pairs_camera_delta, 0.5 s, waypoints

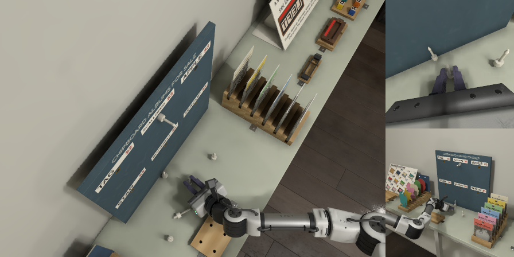R -8 172 1141, -56 -39 73, 75 -62 24, 16. Base. Camera 1162, 0 -37 -93

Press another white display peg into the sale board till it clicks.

position x=+0 y=-16 z=-38 grip=-16
